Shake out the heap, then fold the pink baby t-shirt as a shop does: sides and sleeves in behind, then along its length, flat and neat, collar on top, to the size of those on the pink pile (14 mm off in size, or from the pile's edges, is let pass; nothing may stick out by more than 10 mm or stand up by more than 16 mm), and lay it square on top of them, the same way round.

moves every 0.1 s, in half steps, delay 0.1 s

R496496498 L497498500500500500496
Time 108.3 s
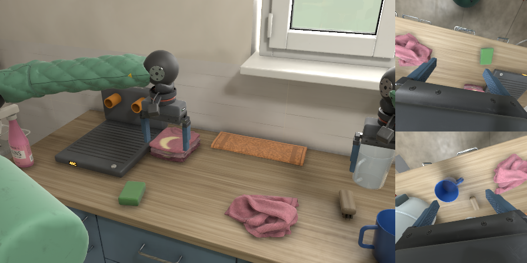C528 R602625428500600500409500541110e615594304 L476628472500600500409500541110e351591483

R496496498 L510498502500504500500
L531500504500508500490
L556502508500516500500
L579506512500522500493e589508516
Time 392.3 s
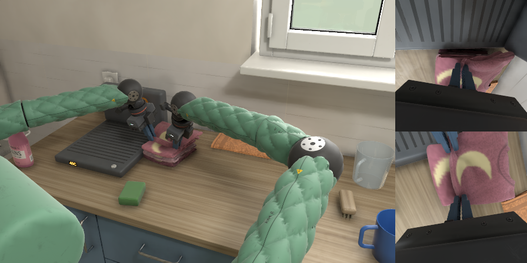C528 R477670543483591537550476583005e561611421 L454670558527595517550471582006e329623485

R503502500501500499490
R501500499 L503502500
hold
hold
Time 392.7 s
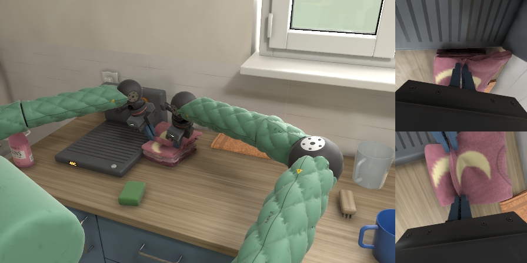C528 R477671544483591538549475583003e561611421 L454670559528594519550469581006e329623485

R501500499
L500502497
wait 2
R501494499501502499500 L500496497
R501484499 L500486497503500500500
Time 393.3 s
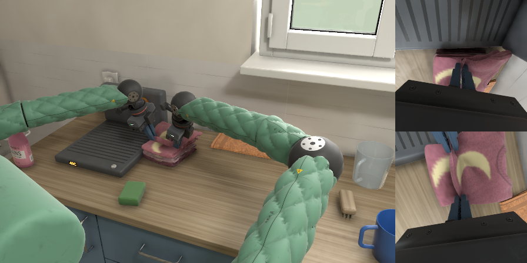C528 R477671544483591538549475583003e561611421 L454670559528594519550469581005e329623485

R501474499503500500500 L500474497
R502464496504498499500 L502462496503500497500
R502458496 L503456497
R503456497503500497500 L503458497504498499500
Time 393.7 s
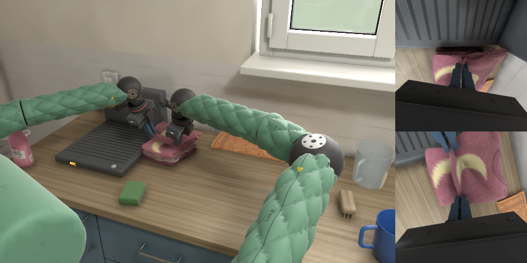C528 R478667544484591539549473583003e561609420 L454666559529594520549467581005e329622485

R506460500504500499500 L504460499e518486505
R506462503504498499500 L506460500504498499500
R506468503503498497500 L504466502
R504476502503498497500 L503476500
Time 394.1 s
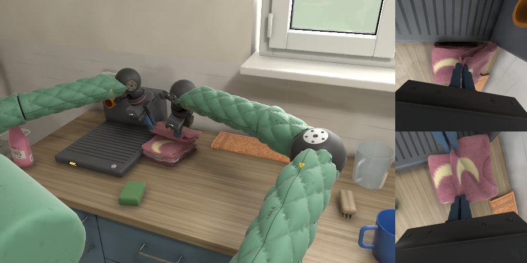C528 R478659545485590541549470582003e561605419 L455658560529593523548465580005e329618484

R503484500
L503492497501500499500
hold
hold
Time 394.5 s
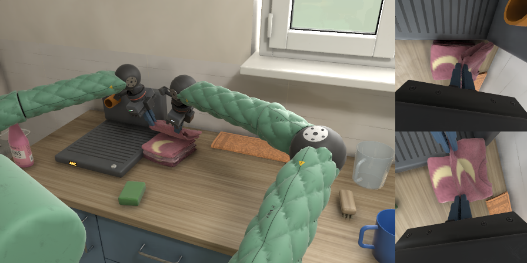C528 R479656546485590542547469582003e561604418 L455656560530593524548464580005e329617484

hold
hold
R499496496
hold
L500496497
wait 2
R503484500501500499500 L504484502
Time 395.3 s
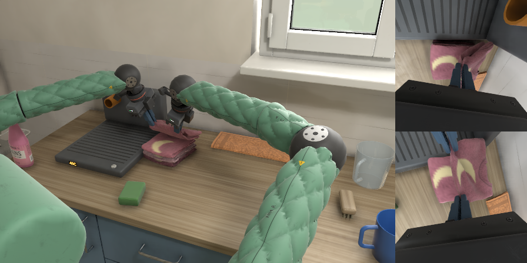C528 R479655545485589542547469582003e561604418 L455655560530592524548464580005e329617484

R505468506504500499500 L505468506501498499500
R511452512506500497500 L509450510506498497500
R514442515506498497500 L512440513507498496500
R516436518507498496500 L516436515507498496500
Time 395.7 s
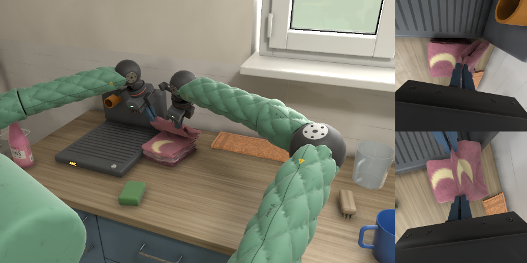C528 R480650547486589544547467582003e560601418 L456650562530592525547462580005e330616484

R519438518507498496500 L518440516507498496500
R525436518509498495500 L523436517507498496500e542480510
R528436518509498495500 L528434515507498496500e544476509
R535434517509498495500 L532434514507496496500
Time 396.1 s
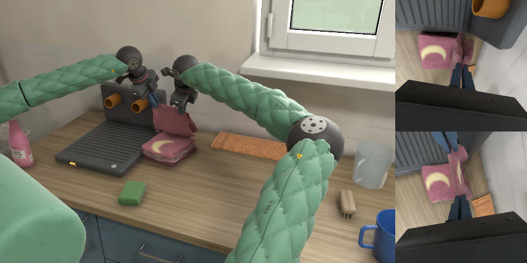C528 R483638552488587548545461581003e558597417 L460638566533590530545457579005e335611485

R538442514507496496500 L535442511507496496500
R543460512507496496500 L539460507506496495500
R545480507506498495500 L544480503504498496500
R550492501506498495500e510510496 L550492498504498496500
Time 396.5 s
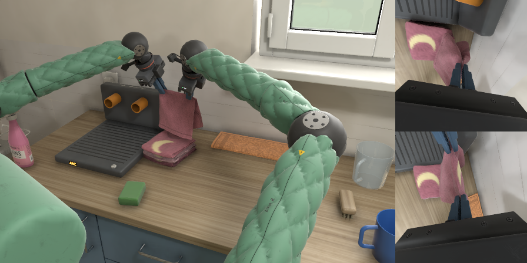C528 R491626555490585552541456580003e559594416 L467626569535587535541453578005e342606486

R555496495506498497500 L556494492506498497500
R564496490506498497500 L563496488506498497500
R566496486506500497500 L566496486
R570498484504500496500 L569498483503498497500
